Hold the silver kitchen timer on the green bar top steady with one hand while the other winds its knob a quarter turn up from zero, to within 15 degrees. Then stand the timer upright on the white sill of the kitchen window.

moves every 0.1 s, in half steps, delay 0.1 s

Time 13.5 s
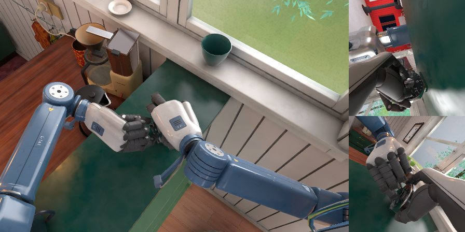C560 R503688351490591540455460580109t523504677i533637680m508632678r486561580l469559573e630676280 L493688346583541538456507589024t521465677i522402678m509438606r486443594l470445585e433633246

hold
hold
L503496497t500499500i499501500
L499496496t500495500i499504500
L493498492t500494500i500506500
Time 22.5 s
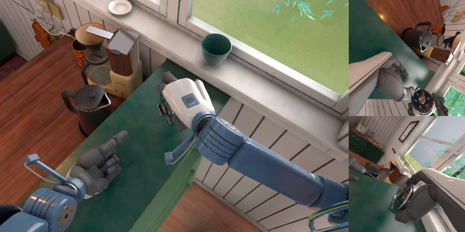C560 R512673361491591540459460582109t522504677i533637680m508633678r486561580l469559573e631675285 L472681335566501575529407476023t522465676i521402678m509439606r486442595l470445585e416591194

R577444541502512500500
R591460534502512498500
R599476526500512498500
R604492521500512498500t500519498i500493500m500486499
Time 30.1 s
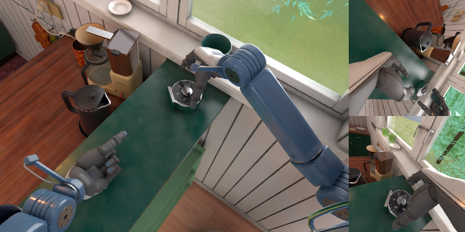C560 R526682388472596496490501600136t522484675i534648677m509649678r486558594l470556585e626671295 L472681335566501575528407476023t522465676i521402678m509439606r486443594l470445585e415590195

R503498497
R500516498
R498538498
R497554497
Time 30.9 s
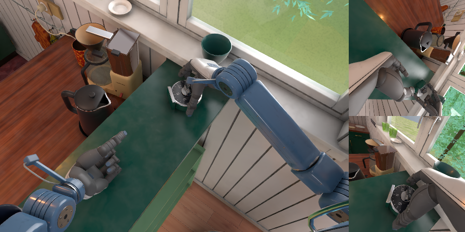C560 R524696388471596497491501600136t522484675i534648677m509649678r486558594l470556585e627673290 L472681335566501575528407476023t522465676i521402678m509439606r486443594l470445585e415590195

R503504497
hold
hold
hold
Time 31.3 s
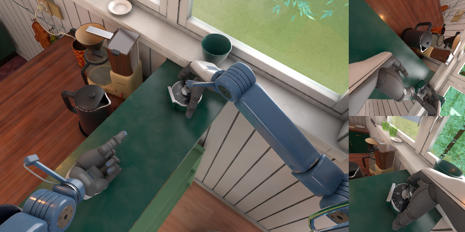C560 R524697388471596497491500600136t522484675i534648677m509649678r486558594l470556585e628673289 L472681335566501575528407476023t522465676i521402678m509439606r486443594l470445585e415590195

hold
Rt500508501i500494501m500497500
Rt500510501i500492501m500495500
Ri500492501m500495500
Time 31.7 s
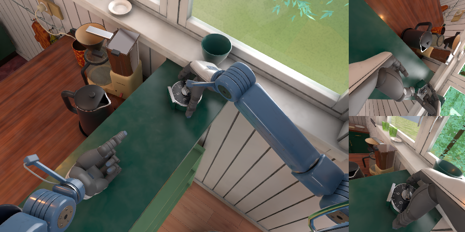C560 R524697388471596497491500600136t522489676i534645678m509647678r486558594l470556585e628673289 L472681335566501575528407476023t522465676i521402678m509439606r486443594l470445585e415590195

Rt500506500i500495500m500494500
Rt499506500i500495500m500494500
Rt499507500i500496500m500494500
Rt500507500i500495500m500494500
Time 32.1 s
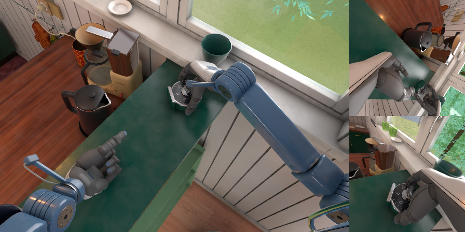C560 R524697388471596497491500600119t521498676i534636678m509640678r486558594l470556585e628673289 L472681335566501575528407476023t522465676i521402678m509439606r486443594l470445585e415590195

Rt500507500i500495500m500495500
Rt500501500i500495500m500495500
Ri500501500m500495500
Ri500501500m500495500
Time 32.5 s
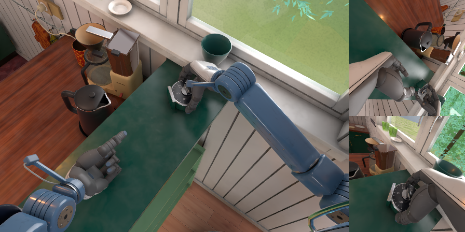C560 R524697388471596497491500600110t521502676i534633678m509633678r486558594l470556585e628673289 L472681335566501575528407476023t522465676i521402678m509439606r486443594l470445585e415590195

Rm500495500
Rt500510501i500494501m500496500r500500499l500500499
Rt501522501i499489501m500492500r500500496l500500496
Rt501532500i499485501m500487499l501500496
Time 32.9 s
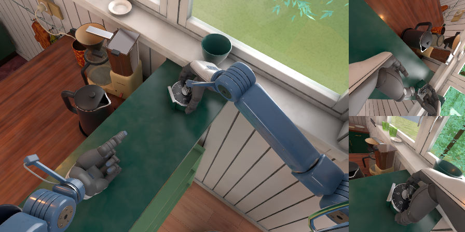C560 R524697388471596497491500600109t521502676i534632678m509631678r486558593l470556584e628673289 L472681335566501575528407476023t522465676i521402678m509439606r486443594l470445585e415590195

Rt501531499i499485501r500500496l501501496
Rt501531499m500486499r500500496l501501496
Rr500500496
Rr500501496l500501497
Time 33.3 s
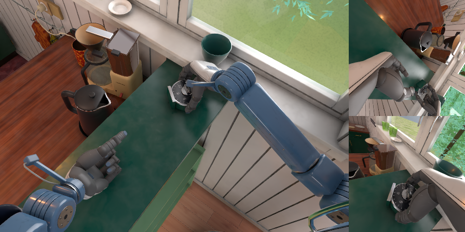C560 R524697388471596497491500600106t521504677i534632678m509631678r486558588l470557579e628673289 L472681335566501575528407476023t522465676i521402678m509439606r486443594l470445585e415590195

R502498498r500501496l500501497
hold
Rr499501496l500501497
hold
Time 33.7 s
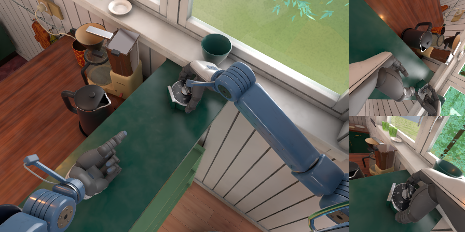C560 R524697388471596497491500600106t521504677i534632678m509631678r486558583l470558575e628673289 L472681335566501575528407476023t522465676i521402678m509439606r486443594l470445585e415590195

hold
Rr500502498l500501498
hold
hold
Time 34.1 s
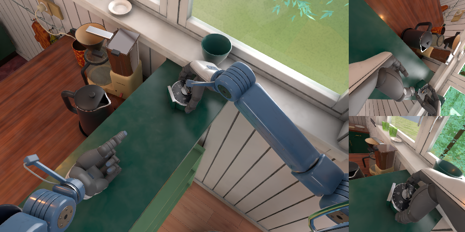C560 R524697388471596497491500600106t521504677i534632678m509631678r486560580l469559573e628673289 L472681335566501575528407476023t522465676i521402678m509439606r486443594l470445585e415590195

hold
hold
hold
hold
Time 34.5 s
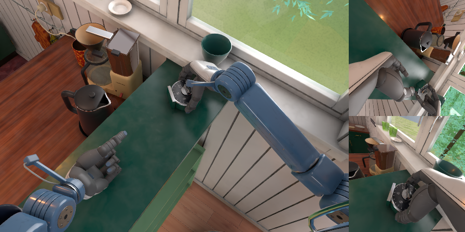C560 R524697388471596497491500600106t521504677i534632678m509631678r486560580l469559572e628673289 L472681335566501575528407476023t522465676i521402678m509439606r486443594l470445585e415590195

hold
R503490497
R501472496504498499500
R499452494511498496500
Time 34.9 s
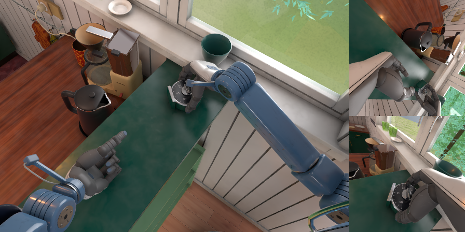C560 R524696388471596497491500600106t521504677i534632678m509631678r486560580l469559572e628673289 L472681335566501575528407476023t522465676i521402678m509439606r486443594l470445585e415590195

R500440490520496492500
R501442486529496490500
R503450484533496489500
R506456483534498487500
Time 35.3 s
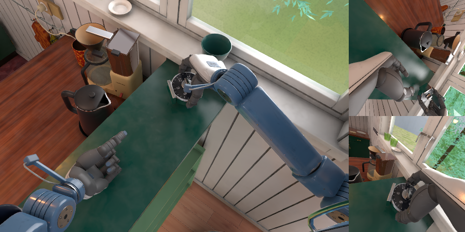C560 R524685387477596513488484598106t521504677i534632678m509631678r486560580l469559572e628673289 L472681335566501575528407476023t522465676i521402678m509439606r486443594l470445585e415590195

R510460482534500485500
R514462481534500485500
R521466480534502485500
R527468479532502483500
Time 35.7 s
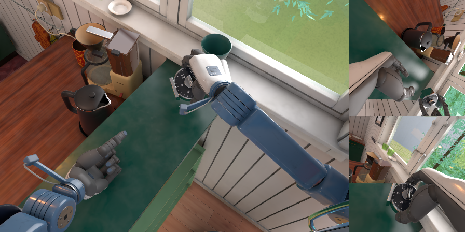C560 R527677385487592537485461591106t521504677i534632678m509631678r486560580l469559572e632675287 L472681335566501575528407476023t522465676i521402678m509439606r486443594l470445585e415590195

R532472476531504482500
R536476475529506480500
R540484474527508477500
R542488474526510475500
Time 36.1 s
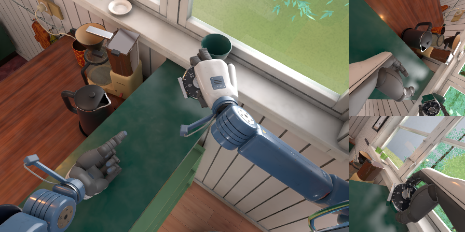C560 R534671381501582557481444581106t521504677i534632678m509631678r486560580l469559572e638676283 L472681335566501575528407476023t522465676i521402678m509439606r486443594l470445585e415590195

R546490475522510472500
R546494475519510469500
R548494478516512467500
R547494480512514466500
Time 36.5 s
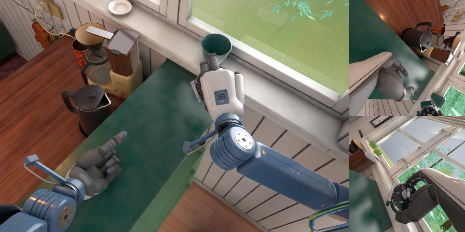C560 R544668376521569569474436572106t521504677i534632678m509631678r486560580l469559572e643677281 L472681335566501575528407476023t522465676i521402678m509439606r486443594l470445585e415590195

R547494480508512465500
R547494482504512464500
R546496487500510463500
R544496493498510463500
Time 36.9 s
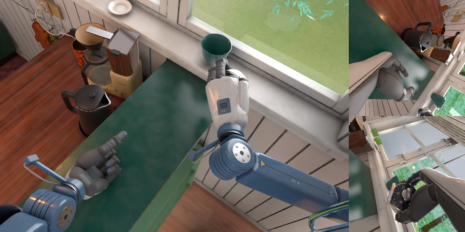C560 R554666373543557570464440571106t521504677i534632678m509631678r486560580l469559572e645677280 L472681335566501575528407476023t522465676i521402678m509439606r486443594l470445585e415590195

R546498498496508462500
R543498501494506462500
R541500507492506463500
R540502513492504463500
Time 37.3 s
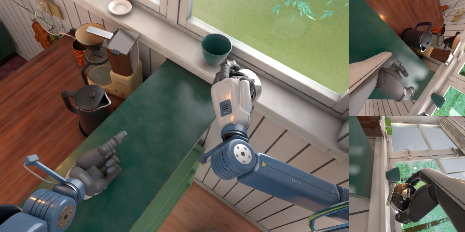C560 R564666372560545566452454575106t521504677i534632678m509631678r486560580l469559572e647677281 L472681335566501575528407476023t522465676i521402678m509439606r486443594l470445585e415590195

R539504519492504463500
R538506523491502465500
R538508531489500467500
R540508540490498471500
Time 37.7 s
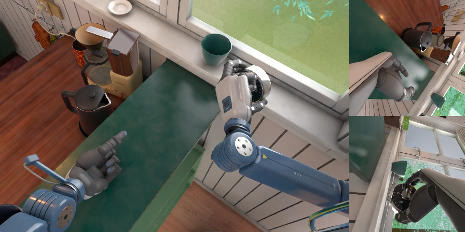C560 R572666377572531562444473578106t521504677i534632678m509631678r486560580l469559572e649676284 L472681335566501575528407476023t522465676i521402678m509439606r486443594l470445585e415590195

R545508549496498483500
R543508548
R534508540
R523504527
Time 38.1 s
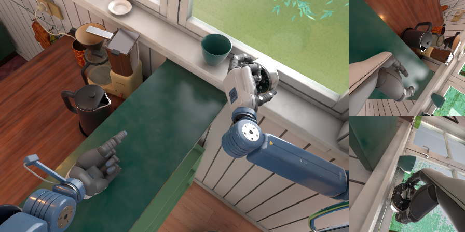C560 R581668387575525561441482579106t521504677i534632678m509631678r486560580l469559572e655675289 L472681335566501575529407476023t522465676i521402678m509439606r486443594l470445585e415590195

R512500511
hold
R503496497500500500500
hold
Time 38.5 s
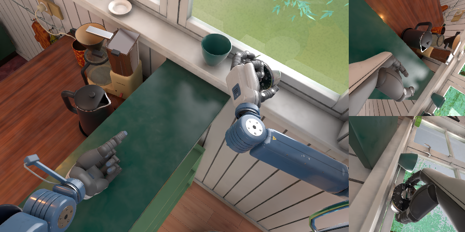C560 R582669390575525562441482579106t521504677i534632678m509631678r486560580l469559572e657674290 L472681335566501575528407476023t522465676i521402678m509439606r486443594l470445585e415590195

hold
R502500498
R502504498
R503508497
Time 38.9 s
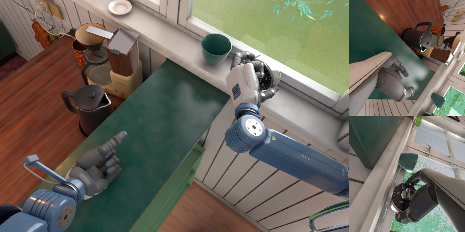C560 R582669390575525561441482579106t521504677i534632678m509631678r486560580l469559572e657674290 L472681335566501575528407476023t522465676i521402678m509439606r486443594l470445585e415590195

R503508497
R503506497
R502504498
R504506499
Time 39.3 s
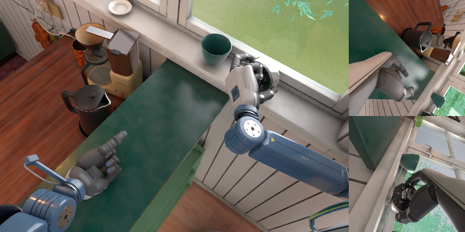C560 R582671390575525561441482579106t521504677i534632678m509631678r486560580l469559572e657675289 L472681335566501575528407476023t522465676i521402678m509439606r486443594l470445585e415590195

R504506499
R502498498 L505496497
R502496498t503530499r499501499
hold
